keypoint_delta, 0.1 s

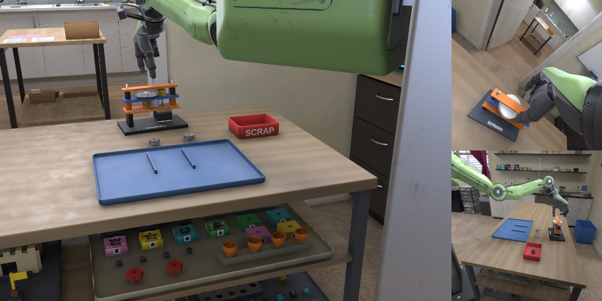R -200 231 1194, 8 100 5, -41 -1 91, 43, tips 15 12 126, 22 86 128, 5 53 110, -10 40 66. Base. Camera 1245, 0 36 93, 100 1 0

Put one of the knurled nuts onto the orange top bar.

R500500500510501477489500523t500479498i495518497m501492466r500500500 B500500500
